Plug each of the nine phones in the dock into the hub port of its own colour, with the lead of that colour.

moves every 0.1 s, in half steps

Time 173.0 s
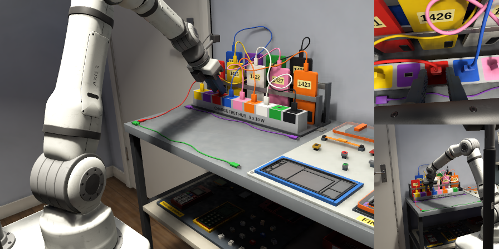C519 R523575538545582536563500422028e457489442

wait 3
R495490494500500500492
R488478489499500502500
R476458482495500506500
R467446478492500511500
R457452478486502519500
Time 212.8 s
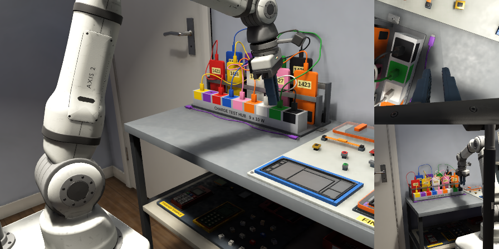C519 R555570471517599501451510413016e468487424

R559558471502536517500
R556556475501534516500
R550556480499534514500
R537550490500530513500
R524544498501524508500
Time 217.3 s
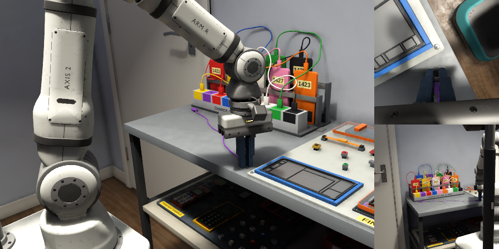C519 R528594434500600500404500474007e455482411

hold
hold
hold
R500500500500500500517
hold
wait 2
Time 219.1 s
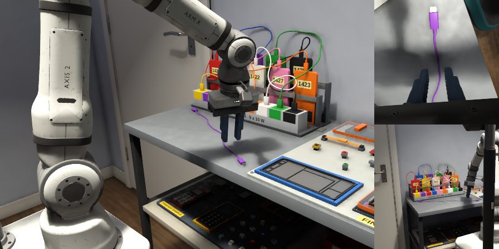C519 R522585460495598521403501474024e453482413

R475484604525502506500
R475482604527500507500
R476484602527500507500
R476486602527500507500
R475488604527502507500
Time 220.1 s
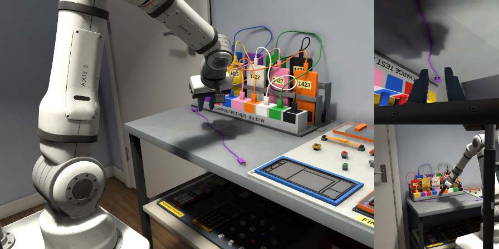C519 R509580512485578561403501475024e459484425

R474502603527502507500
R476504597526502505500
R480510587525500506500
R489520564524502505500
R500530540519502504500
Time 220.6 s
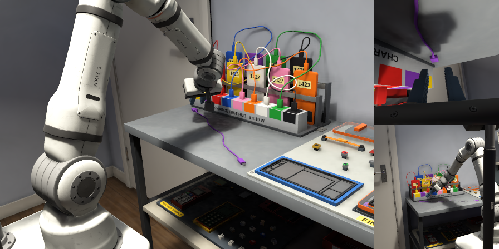C519 R503582535482562576403500476024e465489436

R504526518
R504516508506500502500
hold
R501502498
hold
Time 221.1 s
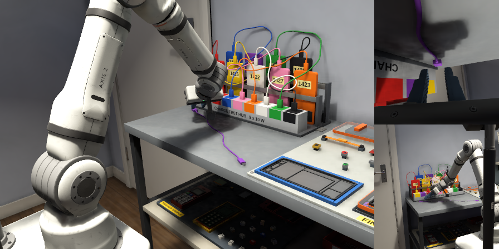C519 R504586538481558580403500477024e468491439

hold
R497502510500498500500
R494506525
R489514539500496500500
R488518543500496500500
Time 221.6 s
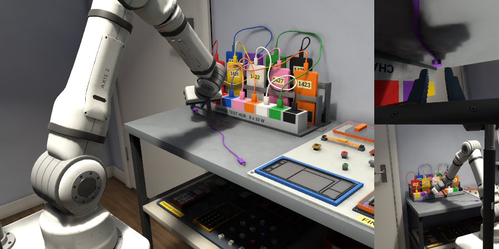C519 R503588542480558579403500475024e469493442

R489520534
R494520521
R497516510
R499510504
hold
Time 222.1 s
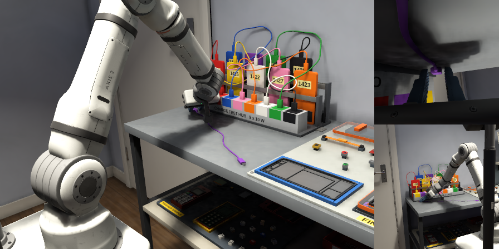C519 R501592547479558579403500474024e471495447

hold
R499504502500500500476
hold
hold
hold
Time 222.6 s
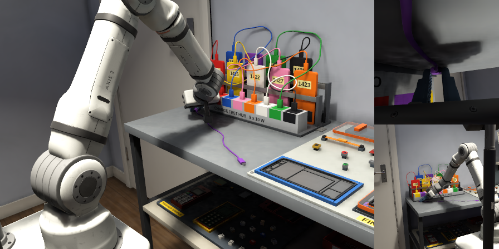C519 R501592547479557579403501474015e471496447

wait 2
R500496500498498499500
R498488499497496498500
R498474499497492490500
R498464496496486485500
R496462495494480478500
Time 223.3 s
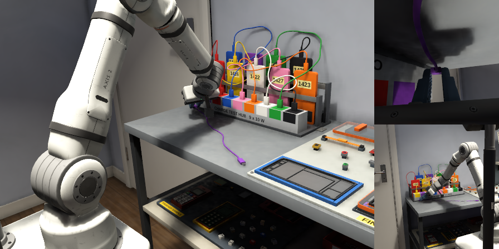C519 R501588547479559578405505471015e469494445

R493464492492476474500
R493464492490474473500
R493464492489474472500
R493464492490474470500
R493466492491474471500
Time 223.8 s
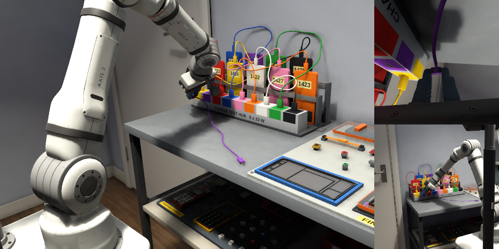C519 R499578545479572567418524448015e464490441

R494466491491476471500
R495466494490476473500
R492464494491474471500
R493466492491474471500
R493466492491474471500
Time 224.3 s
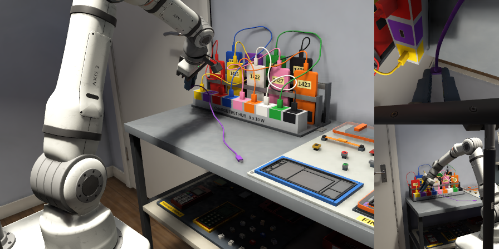C519 R498570543485581557440538430015e459488438

R495464494489474472500
R502466494489476472500
R505468496491476471500
R512468497491474471500
R516468499490474473500
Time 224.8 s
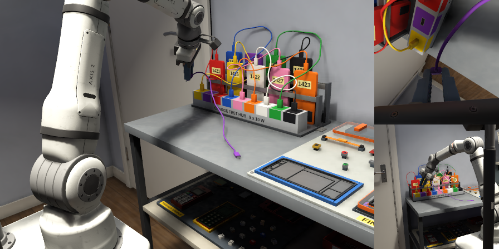C519 R498561542495588547468543416015e456487437

R517468500490474473500
R516468499491474471500
R517470498491476471500
R517470500491476471500
R517472500490474470500
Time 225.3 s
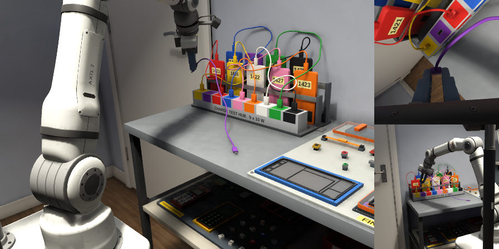C519 R503553542508591540498540408015e454487437

R517478500490474470500
R520492503491476471500
R521508506491476471500
R521520508491474471500
R520526507491474471500
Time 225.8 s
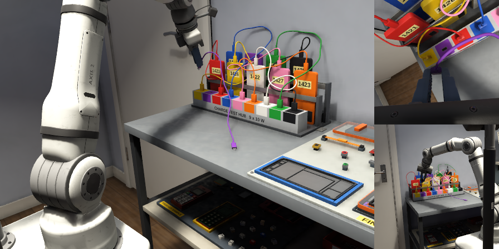C519 R507552543523590536528529409015e454487439

R521526508491474471500
R521526508491476471500
R521530508490476473500
R518534509490476473500
R517540510492476474500
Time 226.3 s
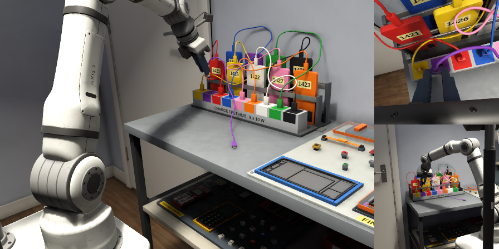C519 R512559545536586535551513415015e454488442

R517546510493480475500
R514546508495486484500
R508538506497492490500
R503522502499496494500
R502510501500498497500
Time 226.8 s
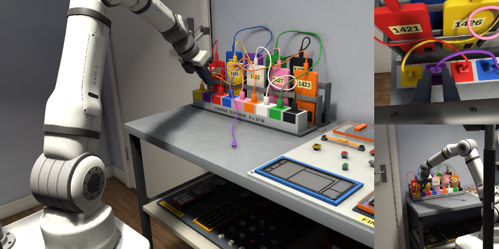C519 R516570547545582537563500422015e455490445

hold
hold
hold
R499506502
R499512502
R499514502
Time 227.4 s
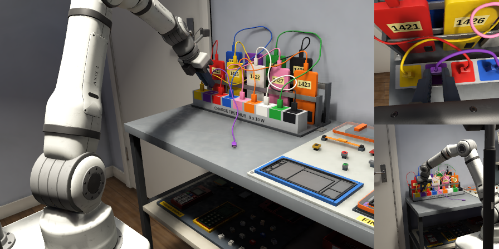C519 R516571547545582536563500422015e455491446

R500510500
R500508500
R500508500
R500510500
R500516500
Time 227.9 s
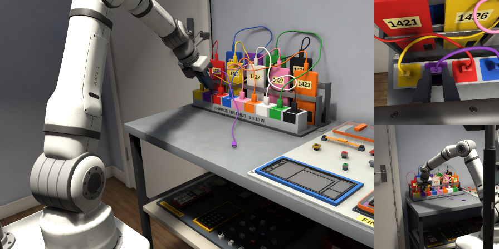C519 R516574547545582537563500423015e455491447

R500520500
R502526501
R502532501
R503536502
R503530502
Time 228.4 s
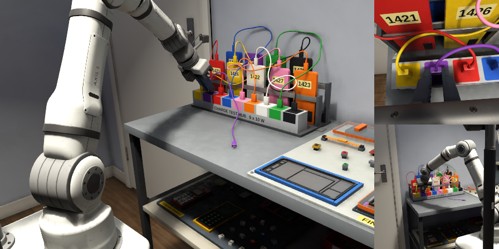C519 R516576547546580538563500423015e455491448

R503528500
R503516500
R501504498
R501500498
R501496498
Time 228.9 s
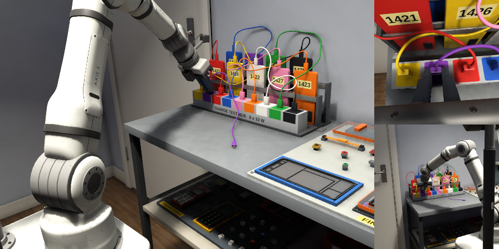C519 R516576547545581537563500423015e455491447

hold
hold
R501496498500500500513
hold
hold
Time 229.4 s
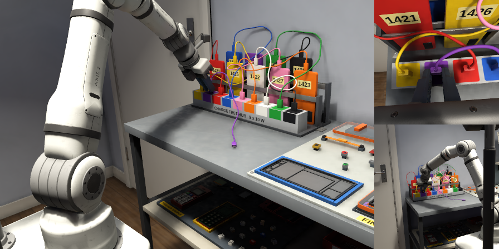C519 R516575547544582537563500423020e456491447

hold
hold
hold
R494490495500500500492
R487478490
R477458481495498504500
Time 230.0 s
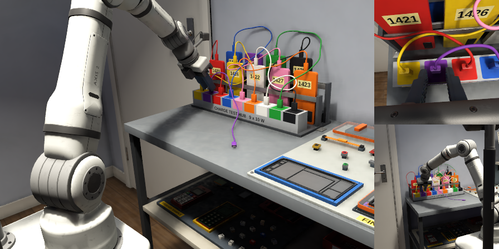C519 R515573546544582537563500423023e455490446

R471448471487494508500
R478452459479492512500
R490468450472488514500
R505488444470486517500
R511502441467486518500
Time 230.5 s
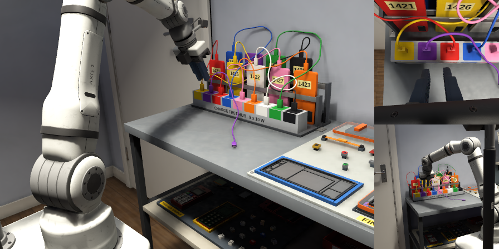C519 R511564536533591524570493429020e453488440

R517510438467486518500
R517510438467486518500
R518508436467486518500
R518510436466486519500
R519512437466486519500
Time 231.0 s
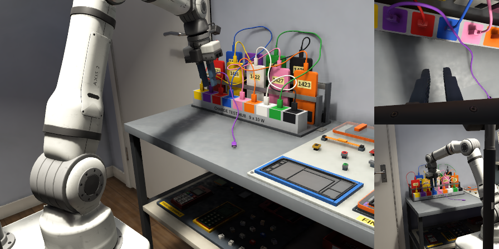C519 R515566520516599499580486442020e459490442

R517510438467488518500
R515510436467486518500
R515512436467486518500
R517516438467486518500
R514520441465486517500
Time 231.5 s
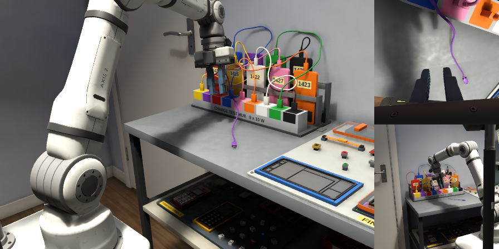C519 R519570504502596472589485456020e466493446

R513522440465486517500
R513522440467486518500
R511522438467486518500
R513522440467486518500
R513522440467486518500
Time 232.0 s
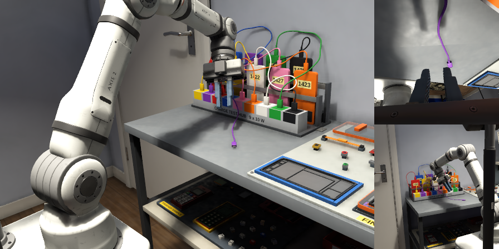C519 R522575488494583445595489472020e472498451

R513522440467486518500
R512524444467486518500
R513526452468486516500
R511532471472488514500
R511536488477490511500
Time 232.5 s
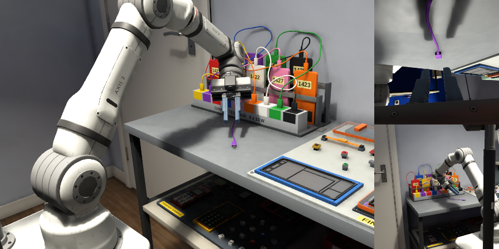C519 R525581476491565425599497485020e478504456

R507528500485494506500
R504514501492496504500
R500504500
hold
hold
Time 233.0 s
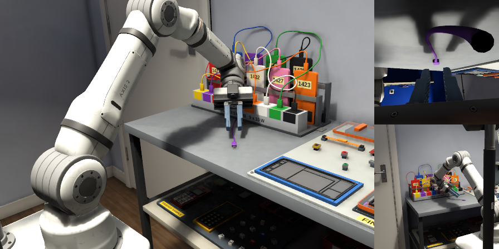C519 R527586475491557419599500489020e481508460

hold
R500502487
R497508473
R494512458
R493516455
R493518462
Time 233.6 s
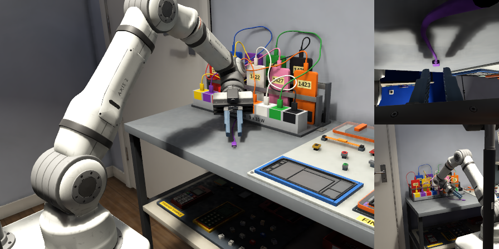C519 R526589468491557419599500489020e480505456

R497522478
R498518489
R499510494
R500504497
hold
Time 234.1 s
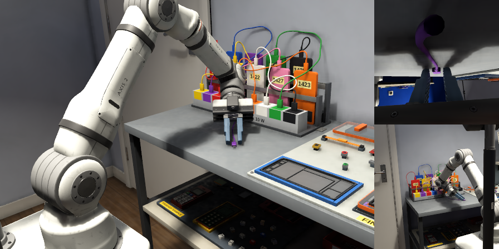C519 R525592465491557419599500489020e481505455

R500502500500500500480
hold
hold
hold
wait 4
R500492500503500500500
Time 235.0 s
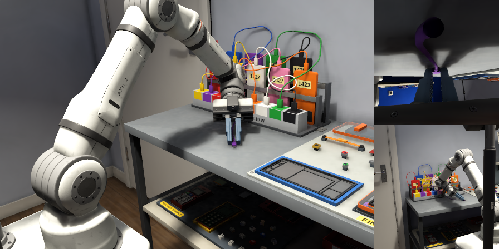C519 R525592465491557418599500489011e481505456

R500482503506502499500
R501460516512506494500
R500446530518508489500
R499432544526512485500
R501426553532514484500
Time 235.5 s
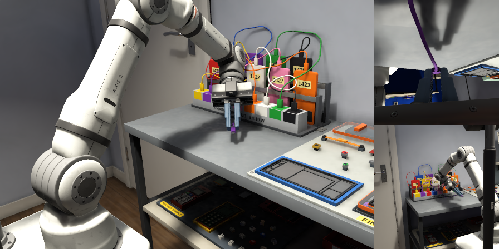C519 R525582470491568427599495484011e476500451

R503424557533514482500
R501424558533514482500
R501426558533514482500
R505428561533516482500
R505430564534516481500
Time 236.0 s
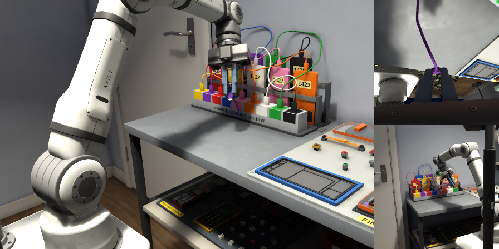C519 R526562485496587451594487468011e470494444

R507434568534514481500
R509434569534514481500
R510436570535514483500
R512436568535514483500
R510436567534514481500
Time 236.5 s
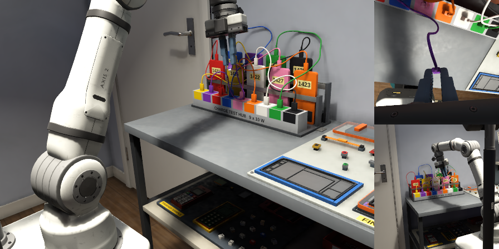C519 R528545503506598479586484452011e467492443

R510438570534514481500
R513444570534514481500
R525458571533514482500
R536474572534516481500
R548488576534516481500
